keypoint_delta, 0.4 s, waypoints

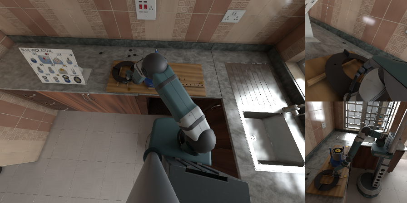R -234 769 549, -42 90 7, -23 -18 96, 29, tips 15 16 124, 15 77 125, 6 44 72. Base. Head 12 67. Camera 831, 0 92 39, 100 0 0

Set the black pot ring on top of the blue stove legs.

R502491501496497516503503486t502524495i503475494m500500494 B500500500
